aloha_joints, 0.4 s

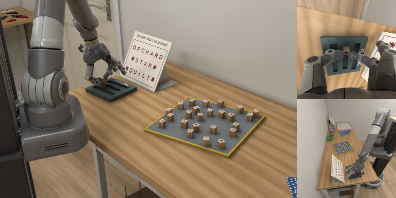R joints -59 23 7 115 -27 39 41, 313 459 45, 18 9 -98, 87 46 20, 12, tips 0 -19 158, 30 96 176, 0 16 160, -30 96 176. Torso joints 679. Base. Camera 45 -1201 748, 24 87 -44, 95 -30 -5
[-1.033, 0.406, 0.114, 2.015, -0.478, 0.674, 0.720, 0.08, 0.000, -0.019, 0.158, 0.030, 0.096, 0.176, 0.000, 0.016, 0.160, -0.030, 0.096, 0.176, 0.679, 0.000, 0.000, 0.000]

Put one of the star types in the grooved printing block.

[-0.959, 0.457, 0.165, 1.937, -0.418, 0.789, 0.575, 0.00, 0.000, -0.014, 0.156, 0.030, 0.095, 0.176, 0.000, 0.010, 0.156, -0.030, 0.095, 0.176, 0.679, 0.000, 0.000, 0.000]
